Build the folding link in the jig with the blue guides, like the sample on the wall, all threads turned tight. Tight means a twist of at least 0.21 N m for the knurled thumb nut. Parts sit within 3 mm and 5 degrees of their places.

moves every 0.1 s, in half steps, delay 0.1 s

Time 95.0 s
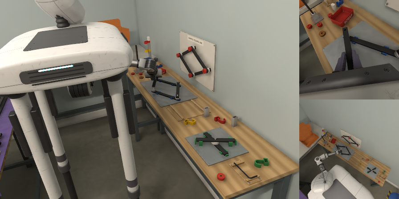C528 R495666643509569572599501486019e400610612

R500508500
R500506500
R500504500
hold
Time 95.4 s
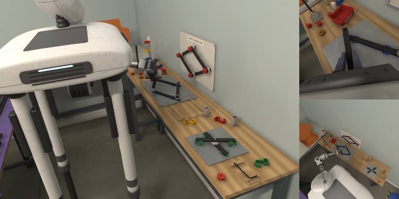C528 R495668643509569572599501486019e400611612

hold
R500500500
hold
R500502500
R500508500
R500514500
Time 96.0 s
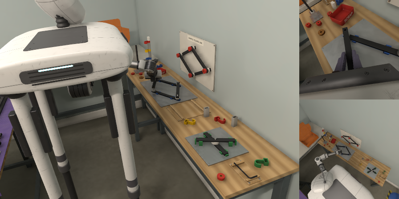C528 R495669643509569572599501486019e400611612

R500516500
R498516501
hold
R500504500
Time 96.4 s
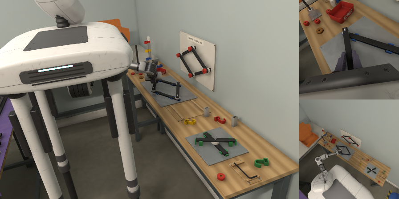C528 R494672643509569572599501486019e400613612

hold
hold
R500500500500500500524
hold
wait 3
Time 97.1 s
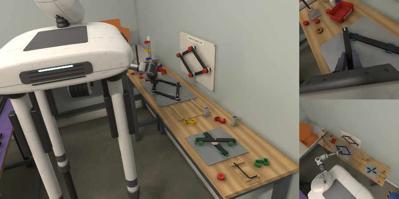C528 R494672643509569572599501486030e400613612

hold
R501496497
R503478489498500501500
R510458479
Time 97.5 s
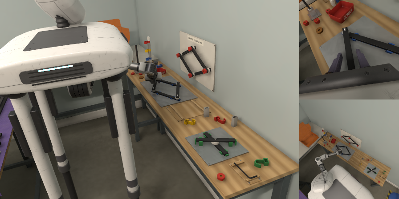C528 R495671643509569572599501486043e401612612

R519444459494500501500
R529440438490498503500
R540458416487498502500
R547482404485498501500
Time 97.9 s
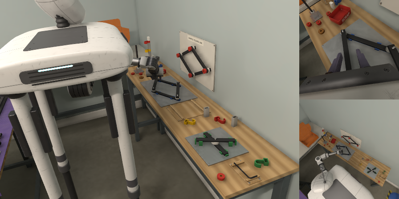C528 R499660633508573568599502487043e408607611

R549498398483496502500
R549502398483496502500e575498488
R551504397483498502500e579478482
R550504396481498503500e576458477
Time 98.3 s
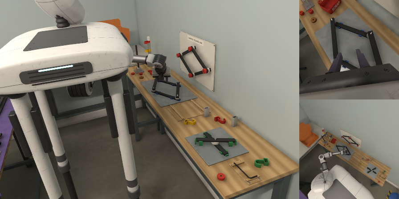C528 R510659611506581559599501489043e424606609

R550502396481496503500e576462472
R550502396482496500500e575482471
R548502397482498500500e573480467
R548502397482498500500e573482463
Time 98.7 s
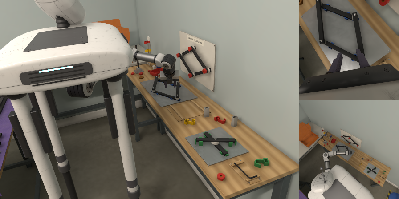C528 R520659589503588548600501492043e440600602

R551502397482496500500e574500460
R551502397480496501500e573516458
R548502397480498501500e568520458
R548502397482498500500e567520455
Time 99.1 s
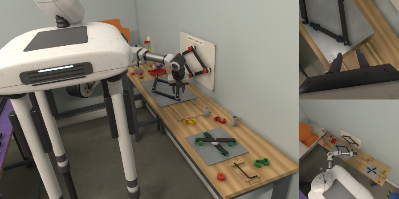C528 R531660567501593536600501494043e455602594

R550502396482496500500
R551502397482496500500
R551500397482498500500
R550500396484498499500
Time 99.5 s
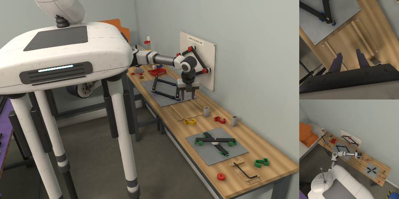C528 R541660545500597524600501497043e469605582

R550500396484496499500
R550500396481496498500
R551500397481496498500
R549502398483498498500
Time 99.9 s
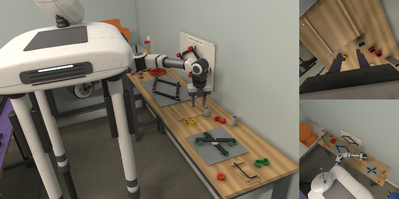C528 R552660522500599512600500499043e480607567

R543510408486498498500
R538516424487498500500
R527520448490498498500
R517520467495498498500
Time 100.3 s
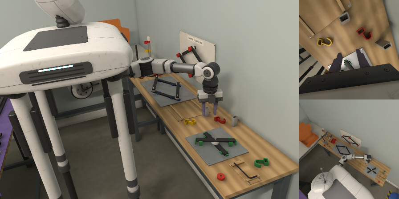C528 R561663504499600501600501501043e487610554

R508512485
R503504496
hold
hold
B501500497
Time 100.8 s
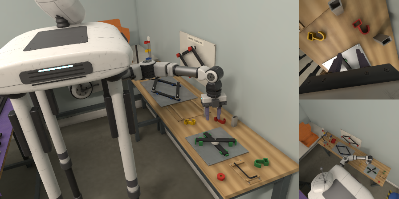C528 R562665501500600500600500501043e487611552

B502501489
B504502476
B505503463
B507503452
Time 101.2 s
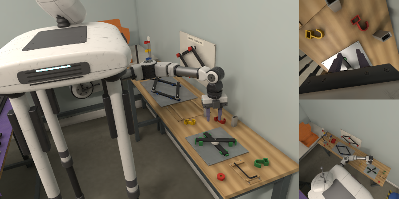C528 R563665495500600500600500497043e492611549

B508504443
B509504435
B510505429
B510505426
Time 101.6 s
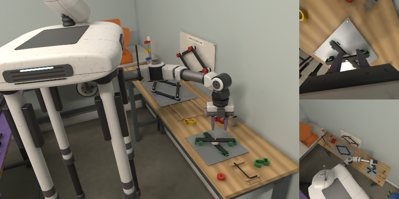C528 R564665472500600500598500479043e504611537

B510505425
B510504426
B510504429
B510504435
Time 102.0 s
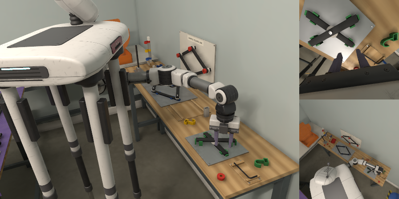C528 R559665443500600500591500458043e515611520

B508504443
B507504452
B505503463
B503502475
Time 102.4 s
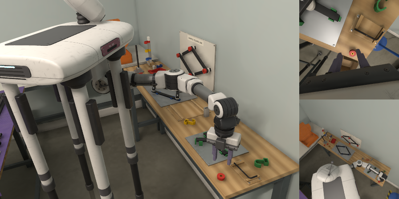C528 R552665423500600500583500444043e520611507

B501501488
hold
hold
hold
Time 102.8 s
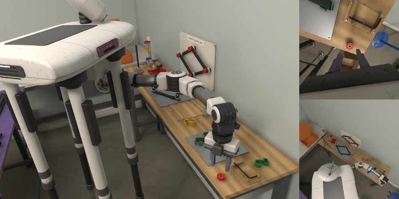C528 R550665419500600500581500441043e521611506

hold
R498514495
R497528492500502500500
R495532491500504500500
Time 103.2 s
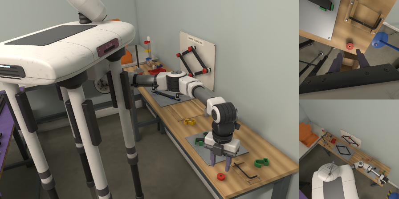C528 R550667419500600500581500441043e521613505

R497524492
R498514495
hold
hold
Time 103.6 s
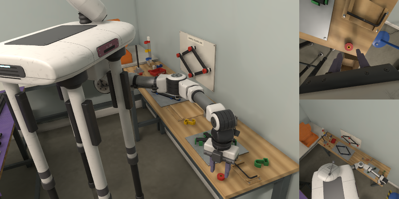C528 R549671417500600500580500440043e520614504

hold
R507510508
R515520514499498502500
R514528513
R506530505500498500500
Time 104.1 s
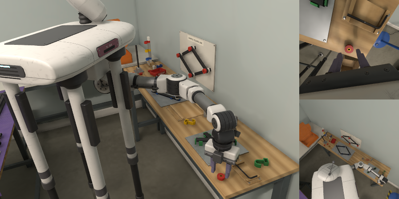C528 R551674419500600500580500441043e521616505

R502528501
R500524500
R500514500
hold
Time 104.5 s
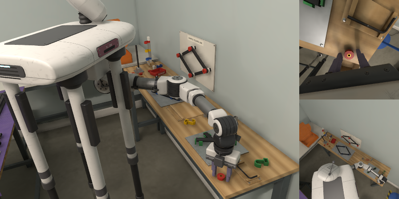C528 R552679420500600500581500441043e521618505

hold
R500498500500500500460
R500500500500500500460
R500500500500500500460
hold
R500500500500500500460
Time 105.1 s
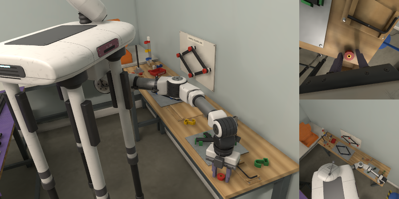C528 R552680420500600500581500441029e521618505

hold
R499496502
R500480509
R498458521500498500500
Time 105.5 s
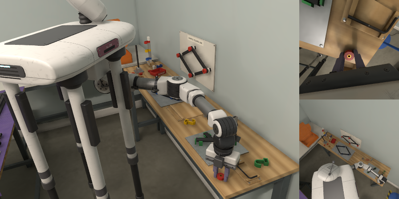C528 R551678420500600500581500441028e521618506

R497438538500494500500
R493430555502492501500
R491438573502486501500
R490456589502480501500
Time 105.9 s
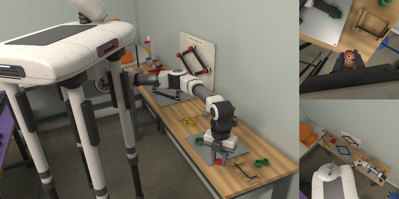C528 R550665431500600500584500446028e524611519

R491478600499476502500
R490492607499474502500
R487500609502474501500e495510606
R487502609502474501500
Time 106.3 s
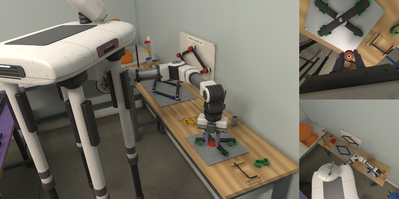C528 R548661454500600500593499463028e524610541

R488502607502472501500
R489502608501472503500
R489502608501472503500
R489502608502472501500
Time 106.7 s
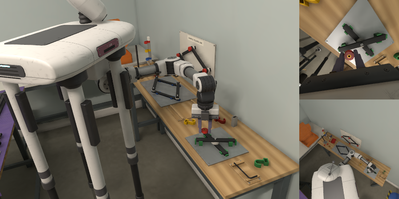C528 R546662477500600500598500483028e519611563

R488500607502474501500
R488500607500474500500
R489500608500472500500e445512589
R490500607502472501500e440508582
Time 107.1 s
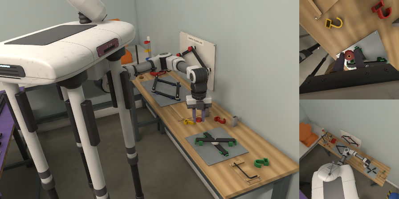C528 R543662500500600499600500503028e508612584

R488502606502474501500e437506578
R488502607500474500500
R490498607500474500500
R489502604501474503500
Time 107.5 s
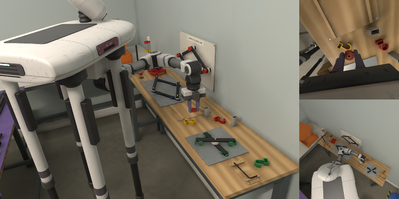C528 R541662523500600500598500522028e493613600

R489500595502476501500
R491500582500478500500
R494500562500484500500
R496500540500490500500
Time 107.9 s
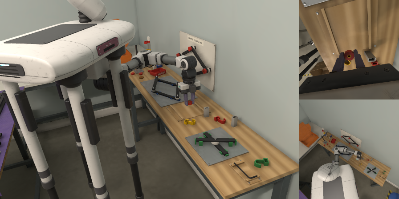C528 R539662540500600499593500537028e480614609

R497500519
R499498506502498501500
hold
hold
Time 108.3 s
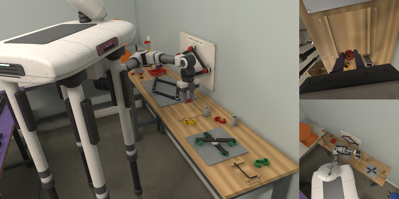C528 R539662543500600500592500539028e478613610

B501501500
B506505500
B517513500
B529523499
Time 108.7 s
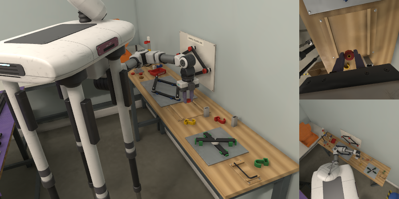C528 R538662546499600501592500539028e478613614

R500502504498500499500 B538530498
B542534498
B542534499
B538530499
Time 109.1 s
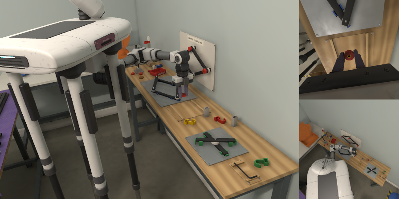C528 R532662567500600500592500539028e472613635

B529523499
B518514499
hold
hold
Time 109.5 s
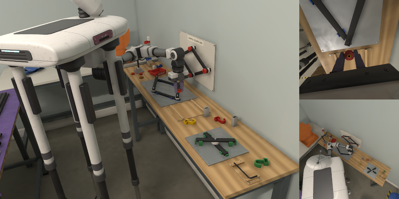C528 R529662578500600499592500539028e469613645

hold
hold
hold
hold
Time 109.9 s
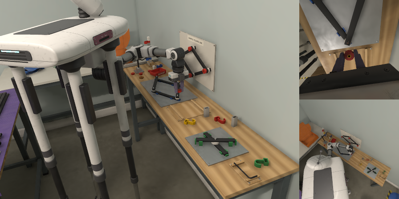C528 R529662577500600500592500539028e469613645

hold
R500508500
R501516503
R501518503
R500516500
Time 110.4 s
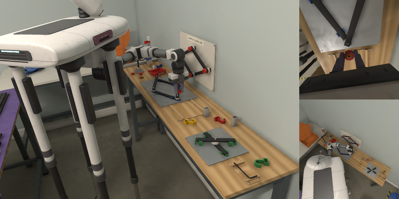C528 R529664577500600500592500539028e469615645

R500510500
hold
hold
hold
R495504511
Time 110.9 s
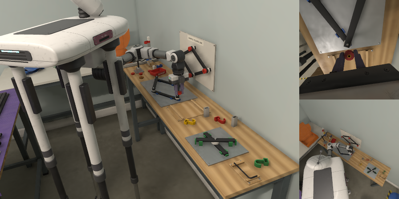C528 R529666577500600500592500539028e469615645

R492508521
R490510526
R489510523
R493510514
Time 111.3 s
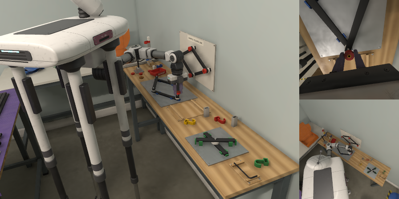C528 R527668582500600500592500539028e464616647

R497508505
R499508502
R499508502
R500508500
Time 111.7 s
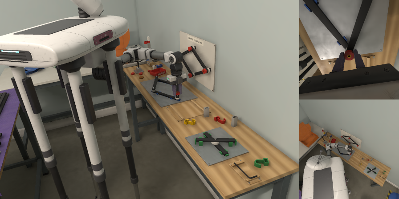C528 R527669583500600500592500539028e463617648

R502506501
R502504501
hold
hold
R502502501503550499500
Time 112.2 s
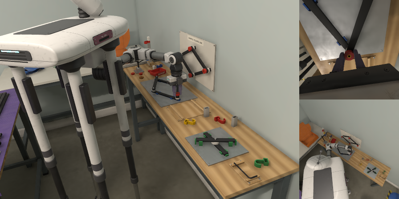C528 R527670583500600500592501539028e464617648

R502502501503598499500
R502502501501618498500
R502502501501622498500
R503502499502622496500e500504500
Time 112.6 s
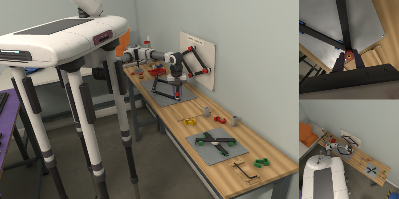C528 R527670583499600500596501473028e464616648

R503502499500622496500
R503502499499620497500
R503502499499620497500
R501502498499620497500
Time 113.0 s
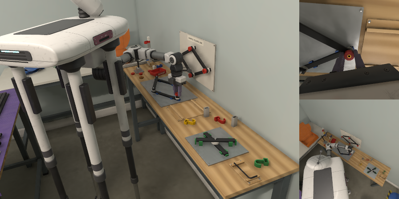C528 R527670582499600500539500408028e464616648

R501502498499622497500
R501502498499622497500
R501502498499620497500e497504501
R499502497501620498500
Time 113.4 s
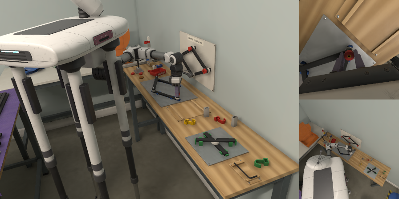C528 R527670582500600500453500412028e464615648

R499502497501620498500
R498502499500622500500e500504500
R498502499500622500500
R498502499500620500500
